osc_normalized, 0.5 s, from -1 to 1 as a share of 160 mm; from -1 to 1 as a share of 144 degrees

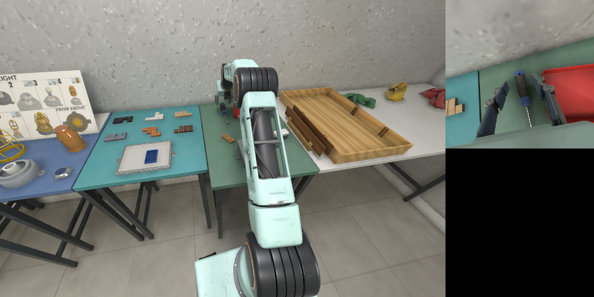R 833 -115 64, 58 -6 -81, -10 -100 1, 62. Base. Camera -2 114 549, 68 -18 -71, -26 -97 0

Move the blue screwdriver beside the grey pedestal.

[0.021, 0.007, -0.254, -0.001, -0.002, -0.004, 0.10, 0.000, 0.000, 0.000]
